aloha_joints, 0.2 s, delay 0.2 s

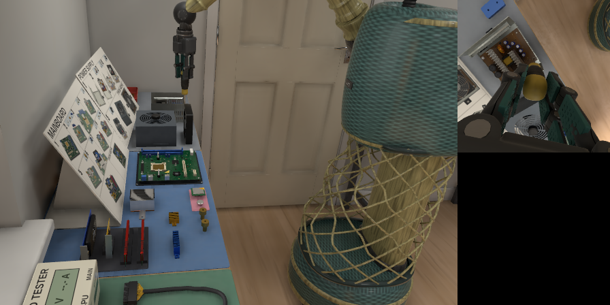R joints 139 -9 -8 93 17 -49 124, 807 -207 204, -1 1 -100, -70 72 1, 28. Torso joints 580. Base. Camera 807 1333 638, -12 -88 -45, -99 10 7
[2.422, -0.162, -0.145, 1.620, 0.300, -0.850, 2.162, 0.25, 0.580, 0.000, 0.000, 0.000]

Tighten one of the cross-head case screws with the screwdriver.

[2.437, -0.161, -0.141, 1.623, 0.288, -0.848, 2.139, 0.01, 0.580, 0.000, 0.000, 0.000]
